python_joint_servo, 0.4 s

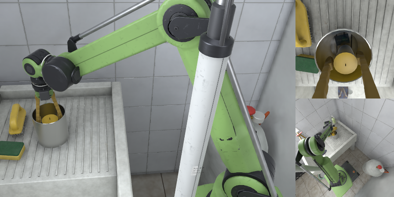R joints -58 30 125 0 90 46, 429 617 922, -1 0 -100, 21 -98 0, 66. Torso joints 184. Camera -450 401 1714, 77 -14 -62, -13 -99 5
arm.servo_j([-1.016, 0.516, 2.177, -0.007, 1.564, 0.806])
arm.gripper.move(0.066)
torso.move(0.184)

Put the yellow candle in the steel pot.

arm.servo_j([-1.012, 0.479, 2.097, -0.007, 1.564, 0.801])
